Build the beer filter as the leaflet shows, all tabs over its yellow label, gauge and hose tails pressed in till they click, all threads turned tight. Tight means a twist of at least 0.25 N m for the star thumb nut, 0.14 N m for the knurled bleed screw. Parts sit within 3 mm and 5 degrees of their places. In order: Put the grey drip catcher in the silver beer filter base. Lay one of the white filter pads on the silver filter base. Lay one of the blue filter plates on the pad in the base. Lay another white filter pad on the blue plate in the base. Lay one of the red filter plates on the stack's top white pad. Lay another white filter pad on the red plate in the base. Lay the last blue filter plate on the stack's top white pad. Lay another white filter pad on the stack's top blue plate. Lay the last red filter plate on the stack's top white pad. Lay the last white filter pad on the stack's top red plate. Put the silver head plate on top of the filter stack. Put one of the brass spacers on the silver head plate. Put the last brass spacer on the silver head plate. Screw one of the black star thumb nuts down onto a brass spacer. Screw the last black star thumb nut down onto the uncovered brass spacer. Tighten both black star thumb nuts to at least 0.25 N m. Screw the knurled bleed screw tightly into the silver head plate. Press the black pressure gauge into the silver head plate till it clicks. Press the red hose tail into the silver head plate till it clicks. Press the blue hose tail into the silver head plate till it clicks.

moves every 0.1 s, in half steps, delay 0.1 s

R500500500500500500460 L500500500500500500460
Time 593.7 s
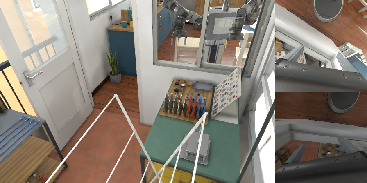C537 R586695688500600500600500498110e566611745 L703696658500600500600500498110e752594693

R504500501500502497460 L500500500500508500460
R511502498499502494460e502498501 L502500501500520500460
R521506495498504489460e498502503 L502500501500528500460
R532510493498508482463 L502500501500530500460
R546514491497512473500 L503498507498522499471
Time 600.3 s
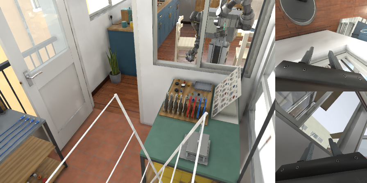C537 R620743727464444425467432566050e679747828 L686701687521596480567471431050e711586679

B502500416
B502500414
B503500414
B503500413
B502500414
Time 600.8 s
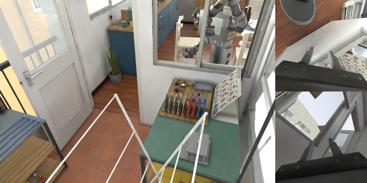C537 R610743757442444440490432573050e697747833 L660701698513596474542471414050e682586683

B502500414
B503500414
B503500417
B502500418
L500500500 B502500419
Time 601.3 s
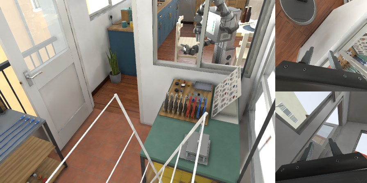C537 R611743791425445464516432572050e721747832 L637701718504596471509471405050e650586698

B502500423
B502500424
B502500428
B502500432
B502500436
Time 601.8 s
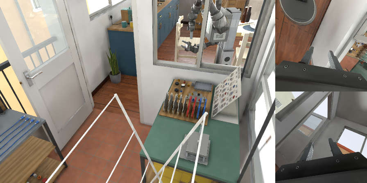C537 R620743816418445486535432565050e737747826 L625701740495596471482471406050e631586717

B502500440
B502500444
B502500448
B501500452
R498500499 L501500498 B501500458
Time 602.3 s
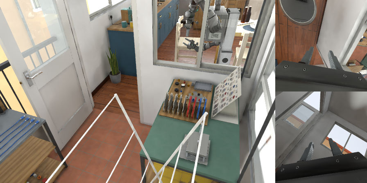C537 R630743832417444502547432557050e746747819 L620701756490596473465471411050e623586730

B501500464
B501500469
L498500499 B501500474
B501500479
B500500485
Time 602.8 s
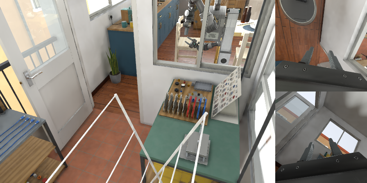C537 R638743841418444513554432550050e752747813 L619701767487596474454471416050e618586743

R500500497 L501500498 B500500490
hold
B502500500
B506500502
R499500502500498500500 B511500502
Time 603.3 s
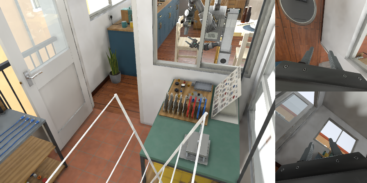C537 R638743842418444514555432549050e752747813 L618701768486596475452471417050e616586745

B515500502
B519500502
B523500502
B526500503
B530500504
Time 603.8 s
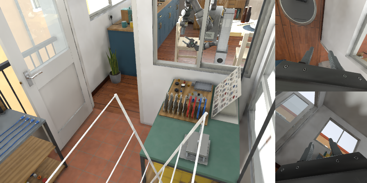C537 R627743846418444513554432550050e741747818 L608701772486596474453471417050e606586748

B535500504
B539500504
B542500505
B546500506
B549500506
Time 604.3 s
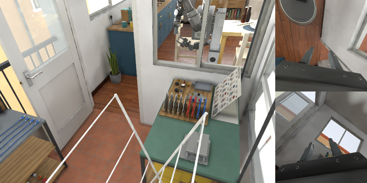C537 R606743853418444511553432551050e720747826 L588701778487596474455471416050e587586754

B552500507
L497500500 B555500507
B558500507
B561500508
B564501509
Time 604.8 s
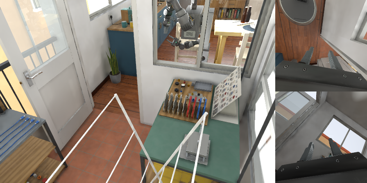C537 R579743861417444509552432552050e697747836 L562701786487596474456471415050e565586761

B565501509
B567500507
B569500507
B571501509
B573501510
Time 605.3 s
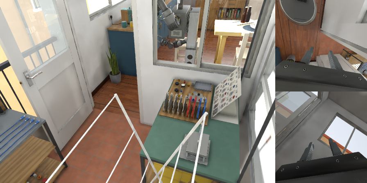C537 R542743870417444507550432554050e662747849 L528701795488596473459471413050e532586770

B574501508
B574500508
B576500508
B576501510
B576501511
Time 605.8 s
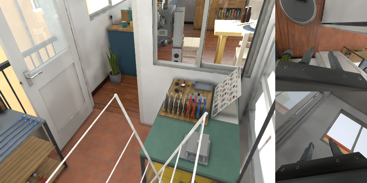C537 R501743880417444504548432556050e622747862 L490701804489596473462471412050e494586779

B576501508
B575500508
B574501508
B575501510
B574501509
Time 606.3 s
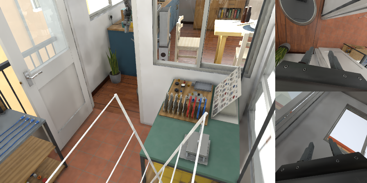C537 R455743888417444501546432558050e571747877 L447701812490596473466471411050e448586788

B571500507
B571500508
B569501509
B568501509
B565500507
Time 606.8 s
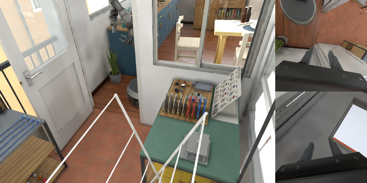C537 R416743894417444498544432559050e533747886 L410701817491596472469471410050e412586794

B562500507
B560500508
B557500507
B554500507
B551501507
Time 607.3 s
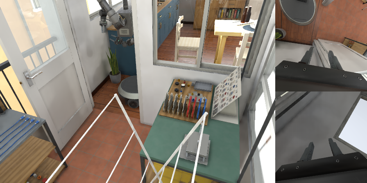C537 R383743898417444496542432560050e500747893 L378701822492596472471471409050e382586798

B548501507
B544500504
B541500503
B537500505
B534500505
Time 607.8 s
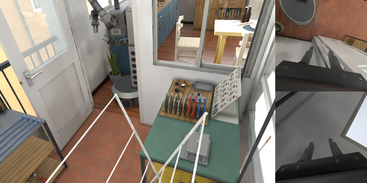C537 R360743901417444494541432561050e480747897 L358701824492596472472471408050e363586800

B529500503
B525500503
B521500503
R503498500 B518500503
B513500502
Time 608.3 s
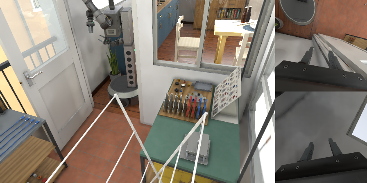C537 R346743902417444493541432561050e464747900 L344701825493596472474471408050e349586801

B508500501
B504500500
B501500502
B500500507
B500500516
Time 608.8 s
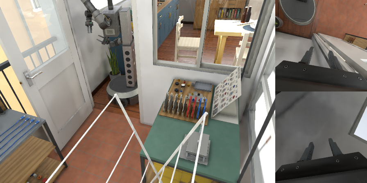C537 R342743902417444493540432562050e460747901 L341701825493596472474471408050e345586802

B500500524
L500500497500498500500 B500500532
B500500539
B501500546
R500500497 B501500552
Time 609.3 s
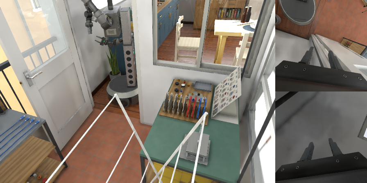C537 R337743892419444484533432566050e454747904 L344701815496596471486471405050e350586794

B500500557
B500500563
B501500568
B501500573
B500500576
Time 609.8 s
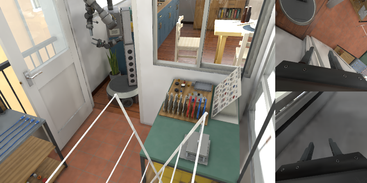C537 R327743867426444463515432572050e437747910 L355701796504596471511471405050e367586775

L501500498 B500500579
B501500582
B501500583
B500500584
B500500583
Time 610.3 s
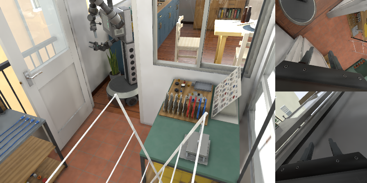C537 R325743840439444444494432573050e420747912 L371701779512596473536471411050e386586764

B501500582
B501500582
B501500578
B500500575
B500500572
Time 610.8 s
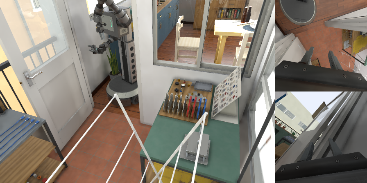C537 R331743811458444428473432568050e401747907 L393701766519596478561471426050e412586756

B501500568
B501500562
B500500557
L497500500 B500500551
B501500544
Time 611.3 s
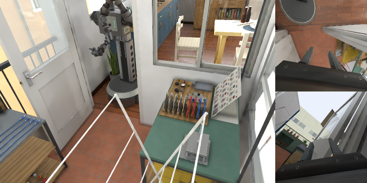C537 R343743788478444420456432559050e384747899 L415701761524596484578471444050e438586757

B500500538
B500500530
R499500502 B500500521
B500500514
L497500500 B500500507
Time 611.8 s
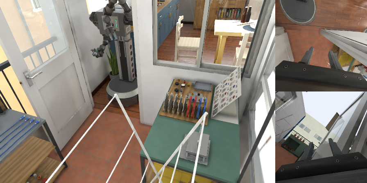C537 R349743781486444418450432554050e379747895 L423701760526596486583471453050e446586758

hold
hold
hold
hold
B501500500
B506500502
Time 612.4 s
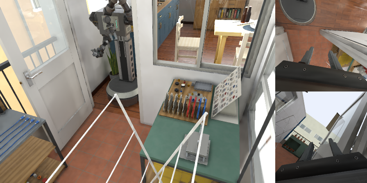C537 R349743780487444418450432554050e379747894 L423701760526596486583471453050e447586759

B513500504
B521500507
B529500509
B537500512
B544501514
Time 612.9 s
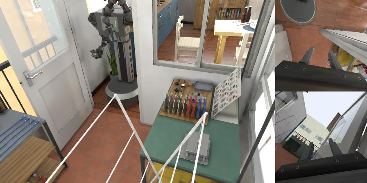C537 R347743771488444418449432553050e374747885 L422701753526596486584471455050e445586751

B550501516
B556501516
B560501517
B563501519
B567501520
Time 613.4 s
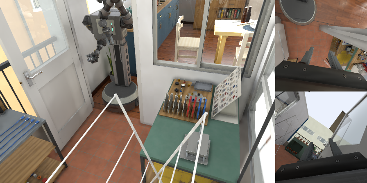C537 R342743741493444417446432550050e362747856 L417701727527596488587471460050e441586726

B569501521
R501500498 B571502522
B571502522
B571501520
B571501519
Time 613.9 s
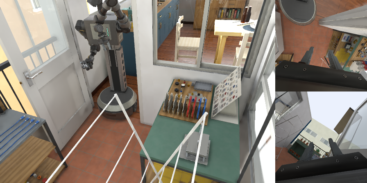C537 R338743695501444417442432545050e346747808 L414701687528596491590471468050e437586686

B568501521
B564501520
B560501518
B556501517
B550501515
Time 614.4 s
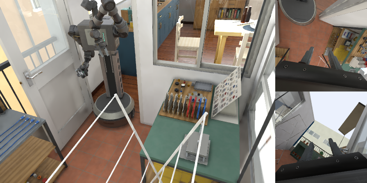C537 R337743656507444417439432541050e338747770 L413701654528596493592471474050e437586656

R499500502 B543501513
B537501510
B530500508
B522500505
B514500505
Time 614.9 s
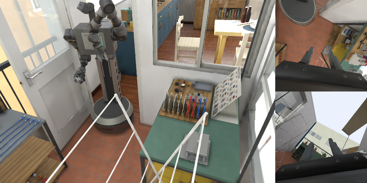C537 R337743633510445417437432538050e334747750 L414701634529596494593471478050e437586639

hold
B504500506
B510500516
B519501529
R501502491 B526501540
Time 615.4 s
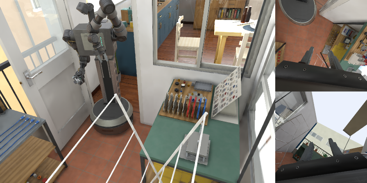C537 R339743629512444418436432537050e333747745 L416701632529596494594471481050e439586637

B533502548
L503500500 B540502558
R503500500 B544503566
R503500500 L503500500 B548503572
B551504575
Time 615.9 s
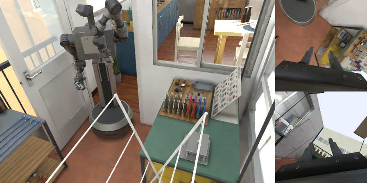C537 R357743601528444422430432523050e328747714 L431701620529596500596471499050e453586629

B552504577
B552504577
B549504572
B547503569
B543503562
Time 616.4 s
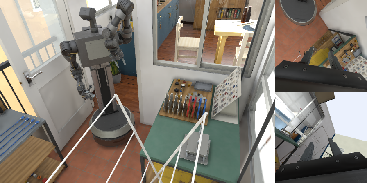C537 R396743566551444434426432500050e333747661 L461701607528596510591471529050e480586623

B537502555
L499500502 B531502546
B523501534
B516501523
L496498502 B508501512
